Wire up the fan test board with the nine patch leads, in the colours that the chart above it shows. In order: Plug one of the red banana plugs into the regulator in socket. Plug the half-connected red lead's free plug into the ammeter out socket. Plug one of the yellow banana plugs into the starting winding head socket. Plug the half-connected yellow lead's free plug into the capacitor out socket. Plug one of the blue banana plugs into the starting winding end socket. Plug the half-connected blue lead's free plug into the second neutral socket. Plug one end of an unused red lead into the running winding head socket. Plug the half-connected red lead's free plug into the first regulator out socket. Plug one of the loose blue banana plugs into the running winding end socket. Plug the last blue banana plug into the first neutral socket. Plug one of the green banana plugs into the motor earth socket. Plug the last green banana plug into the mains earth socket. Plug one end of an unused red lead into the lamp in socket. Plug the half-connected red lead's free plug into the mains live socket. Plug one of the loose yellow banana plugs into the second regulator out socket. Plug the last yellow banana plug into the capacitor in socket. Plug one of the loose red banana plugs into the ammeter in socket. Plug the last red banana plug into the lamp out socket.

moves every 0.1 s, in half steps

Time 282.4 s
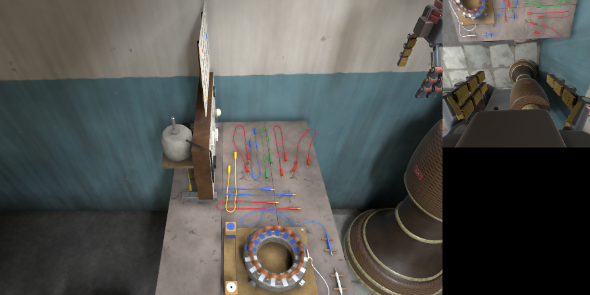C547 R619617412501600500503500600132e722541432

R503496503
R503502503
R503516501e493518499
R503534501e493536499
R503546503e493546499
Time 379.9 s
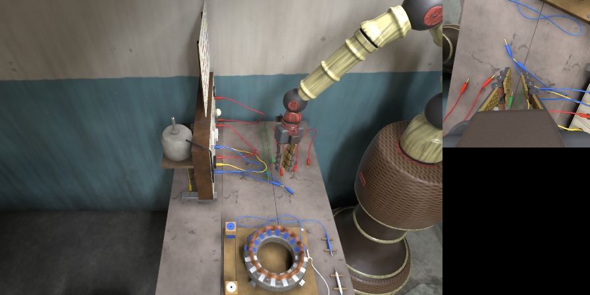C547 R552725430496598480408489463023e628581442

R536536414510434477500
R523552441508454482500
R509548475
R506530498499496498500
hold
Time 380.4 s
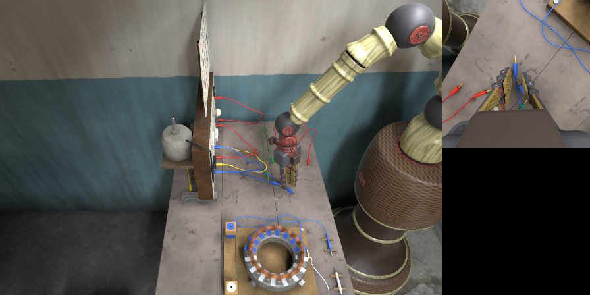C547 R556736420512598486420501440023e618589434

R503498501498500501500
hold
hold
R503502501500502500500
R504506500500504500500
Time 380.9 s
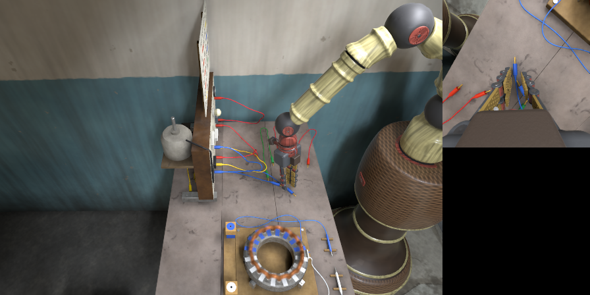C547 R556737419512598485420500440023e617589434

R506512500500504500500
R506518498500504500500
R506520498
R503514501
R501506502
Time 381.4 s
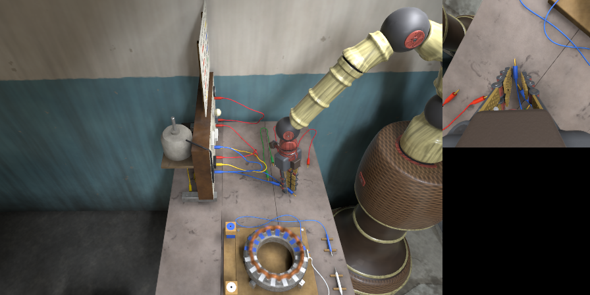C547 R556741419512598485418501442023e615591434

hold
hold
R501502502498500501477
R501500502
hold
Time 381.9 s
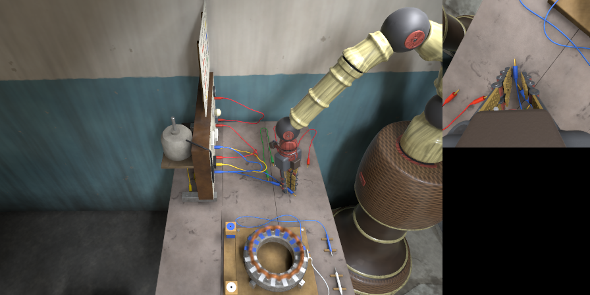C547 R556741419512598485418501442023e615592434

hold
R501500502
hold
hold
hold
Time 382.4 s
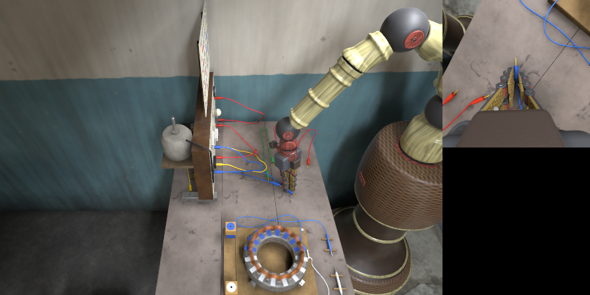C547 R556741419511598485418500442010e615592434

R503478501
R501458497499506503500
R492438481498532505500
R486432467496558506500
R482442456494572507500
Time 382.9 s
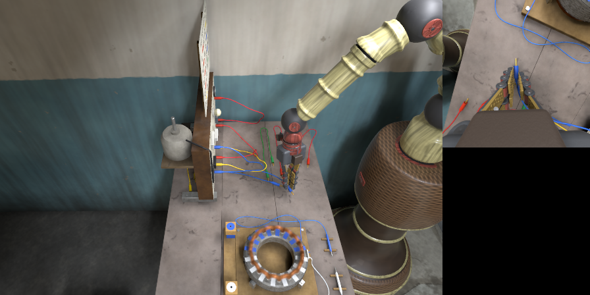C547 R554729413502598481405496468010e623585433

R480460452495576509500
R478470451497578510500
R476472451497578510500
R474474459497572510500
R474480467499566509500
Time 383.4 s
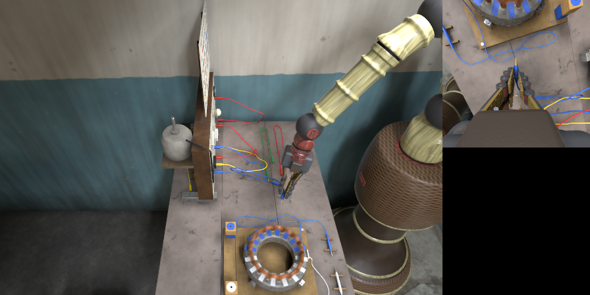C547 R547722401481597486407487536010e631579427

R468484474501562508500
R462488481503560507500
R456490483505560507500
R444496490507562506500
R429502501507566506500
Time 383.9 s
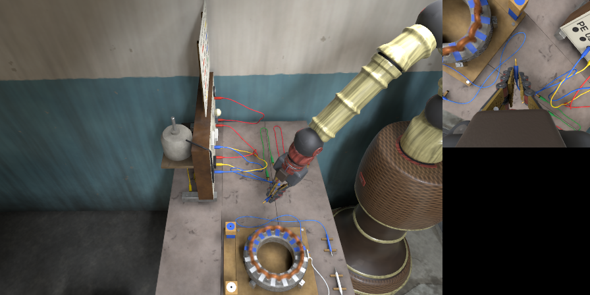C547 R534721396473596505441480578010e627581419

R414508511509570505500
R397512523510574504500
R389516534510572504500
R395518549510560504500
R415514561508544503500
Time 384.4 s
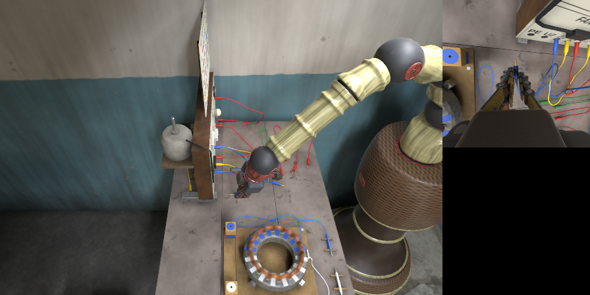C547 R507726404481594529496470595010e606600412

R442504571503522503500
R467498572
R483496565
R490496549
R491498525
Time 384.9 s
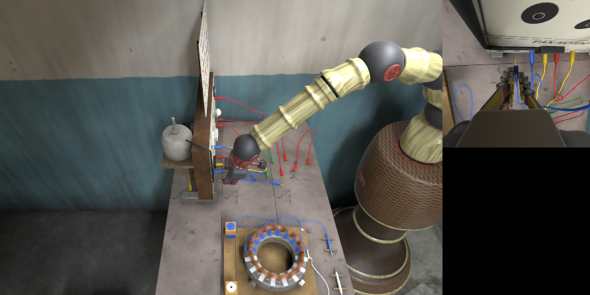C547 R499727420482594530502470595010e599605419

R491498510502502499500
hold
hold
hold
hold
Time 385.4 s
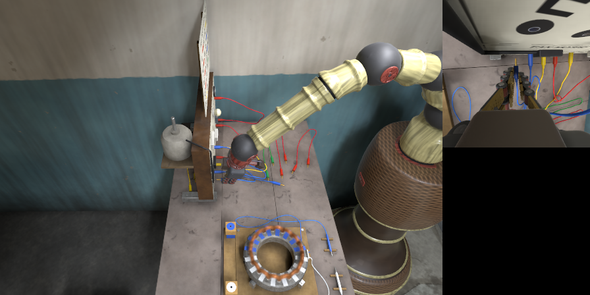C547 R498727420482593531502469595010e598606419

hold
R501498502
R502498504
hold
hold
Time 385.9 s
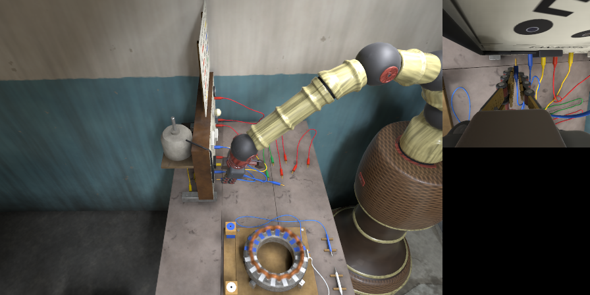C547 R497727420482593531502469595010e598606419

hold
hold
hold
hold
hold
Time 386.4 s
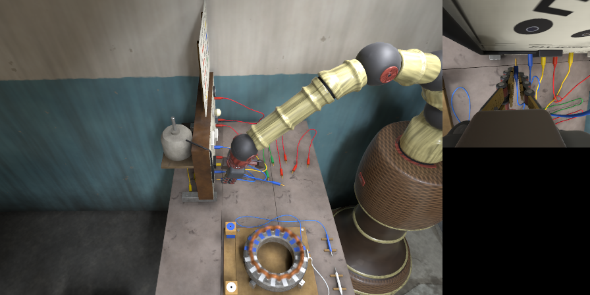C547 R498727420482593531502469595010e598606419

hold
hold
hold
hold
hold
R501496502500498500500
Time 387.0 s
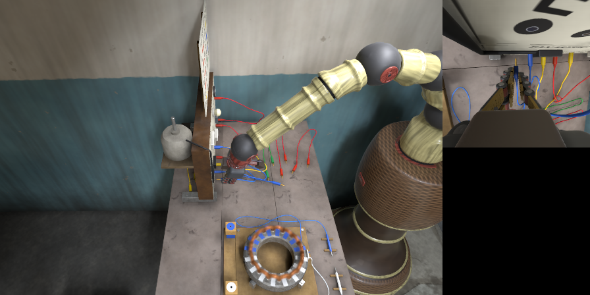C547 R498727420482593531502469595010e598606419

R498494501
R492494501500498500500
R488496503
R486496503
R488496503
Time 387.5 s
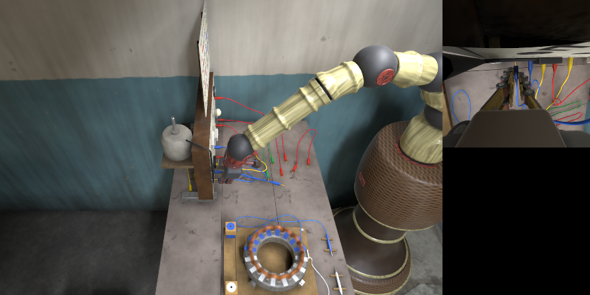C547 R494727420482593531501469595010e596608419

R494494502
R499496503
hold
hold
R494494502
R487494501
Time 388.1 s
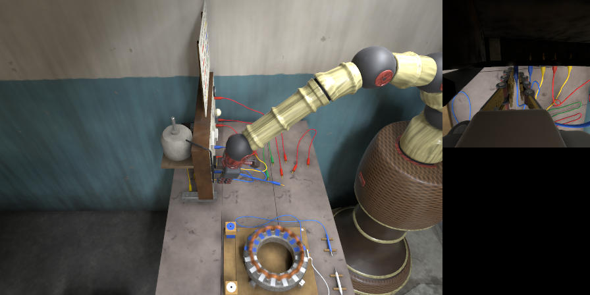C547 R493727420483594531501469595010e596609419

R483494500499500503500
R481492501500500506500
R481490501500498511500
R478488500499496513500
R483488500
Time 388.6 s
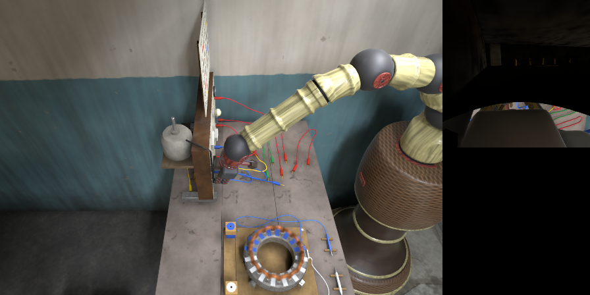C547 R491727420480593531501469595009e595610419

R483488500499498509500
hold
hold
R492492501500500504513
R501496502500500500500
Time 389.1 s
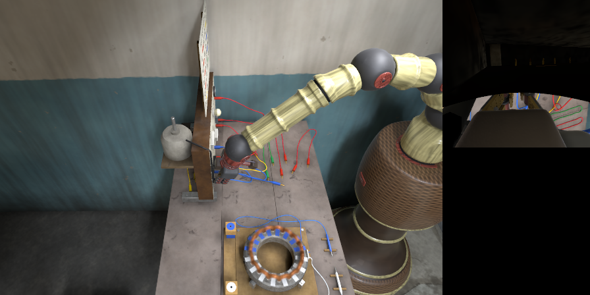C547 R491727420479593531501469595010e595610419

R503496503
hold
hold
hold
hold
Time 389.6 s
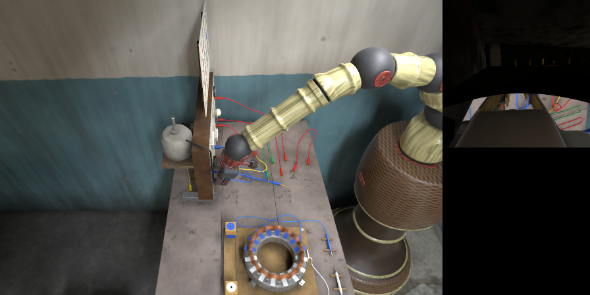C547 R491727420479593531501469595023e595609419

hold
hold
R511482495
R523464488498494501500
R532444472499470503500
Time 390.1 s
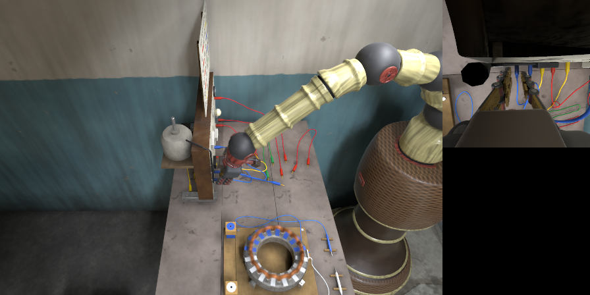C547 R493723418477593529497469595023e598606419

R535436458500444504500
R533440454500430504500
R531456464499424503500
R537472479499424498500
R550484495502426495500
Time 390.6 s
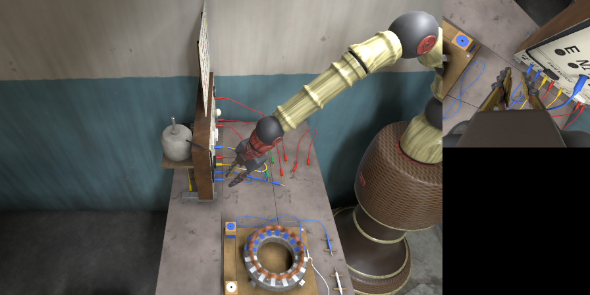C547 R503711409462592508440469574023e614589422

R561490507504426494500
R569496515504428494500
R576500523505430491500
R582504527509428490500
R588508531511428491500
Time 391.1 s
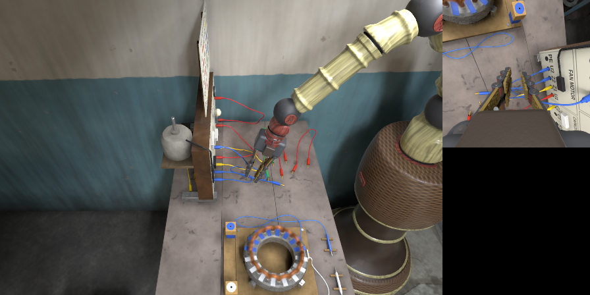C547 R522711413469594490406471518023e624579430

R591512532513428495500
R590514535513428495500
R589514537515426494500
R582514536515426494500
R574516534513426495500
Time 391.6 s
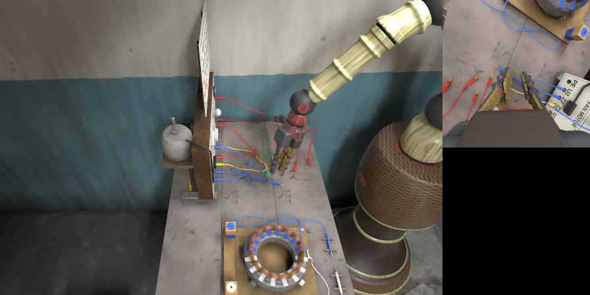C547 R545715422481597485416476452023e634575436

R562520531513426490500
R544520528516426485500
R510524520518428475500
R476530514521434466500
R454554508524446464500
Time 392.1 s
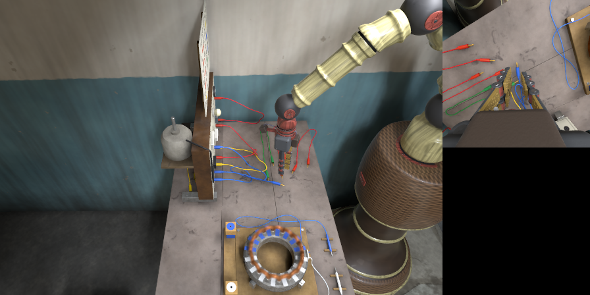C547 R548722427510599495460499408022e623581436

R450576503524460469500
R470570501516476481500
R490548502
R503520503
hold
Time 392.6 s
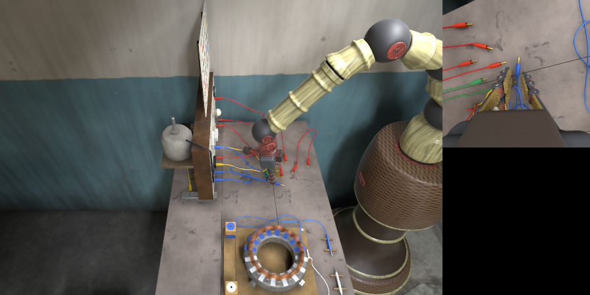C547 R543736427522597506475512404022e606597431

R501496502501500502500
hold
R500500500
R506502498500502500500
R510508498500504500500
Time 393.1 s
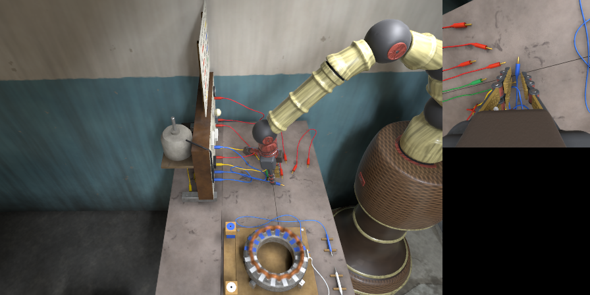C547 R543737427521597507474512404023e605597430

R510516498
R507524497500502500500
R500520500
R497510503
R496504506
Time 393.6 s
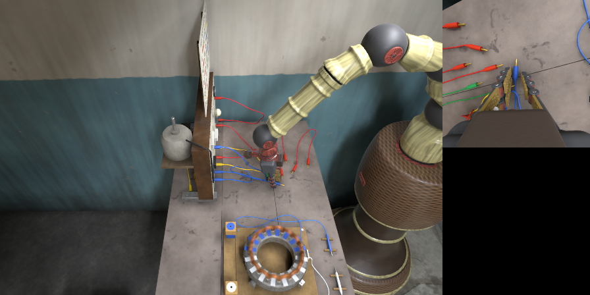C547 R544741426522597506473512405022e603600430

hold
hold
R498504505501502502478
hold
R500502504
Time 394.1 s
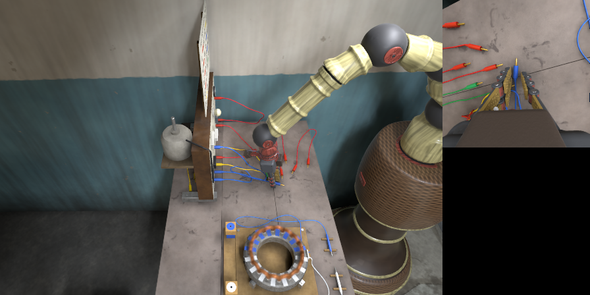C547 R543741426522597506472512405022e603600430

hold
hold
hold
hold
hold
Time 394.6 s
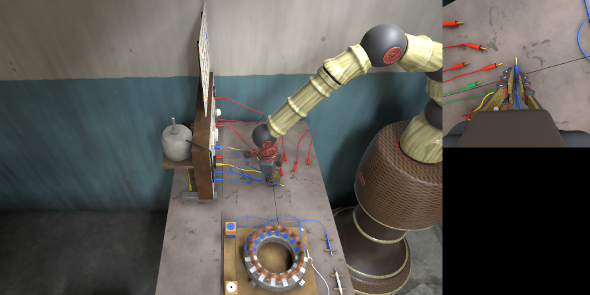C547 R543742426521598506472512405010e603600430

hold
hold
hold
hold
R503480503
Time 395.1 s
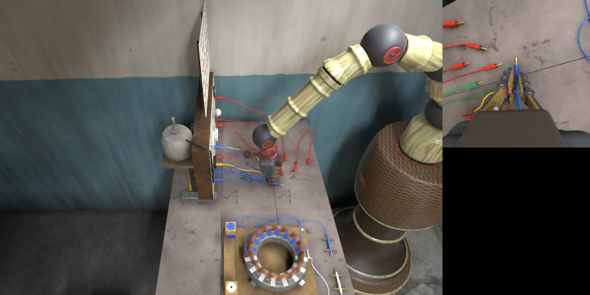C547 R543742426521597506472512405009e603600430

R504458500500504500500
R503426492498524501500
R507408486498546501500
R507408480496564502500
R512422476496572500500
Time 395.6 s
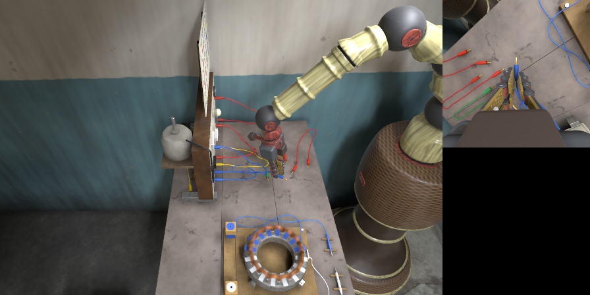C547 R544722423520598497439510421009e612590432

R532428467497572499500
R557430460500566500500
R589442453504544498500
R605456455505524496500
R581462465502528495500
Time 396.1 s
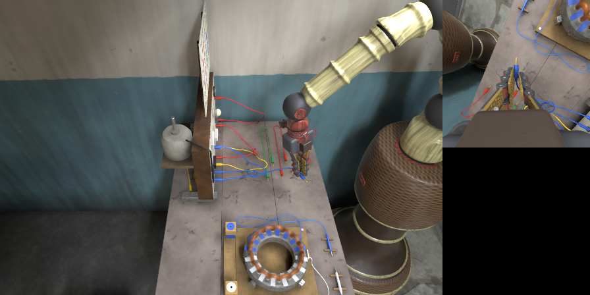C547 R563708411518598491411512455009e631576431

R537458480500546496500
R478458498497562499500
R435460511497572503500
R412462518497576508500
R405460521497576510500
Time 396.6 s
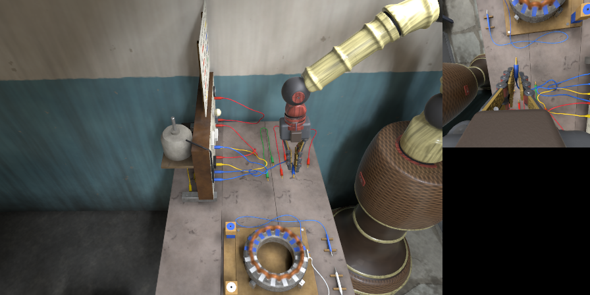C547 R551698412507598482402510515009e635572433

R405460521500576511500
R404464520502576510500
R406468519502576510500
R409470520504576509500
R414472522505576507500
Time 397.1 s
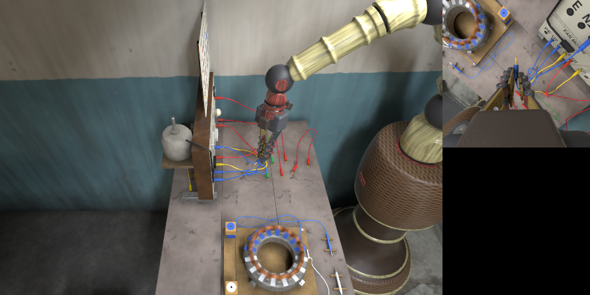C547 R526690417488598486434503575009e629574434

R423480523504576505500
R436490522502576506500
R444502523502574504500
R442512522501560502500
R435518516500542500500
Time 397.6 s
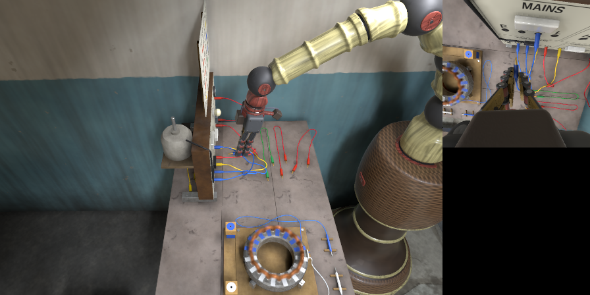C547 R508690422482598498491500600009e619580433

R440516512500522500500
R455508505
R475498502
R490494502
R497494503
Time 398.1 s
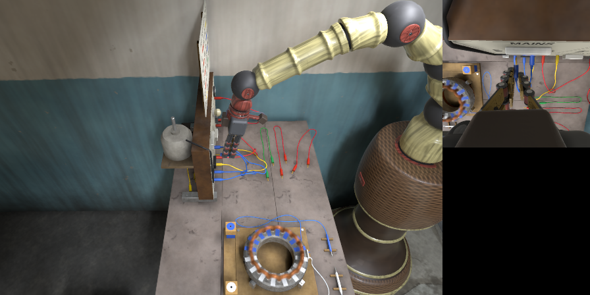C547 R499692423482598499497500600009e610586432

hold
hold
hold
R496496500501502497500
R490494497501504497500
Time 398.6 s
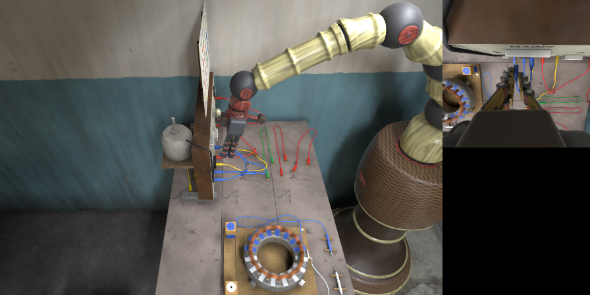C547 R497693423483599500498500600009e609587432

R488494498
R491496499
R490496502
R490496502
R494496502
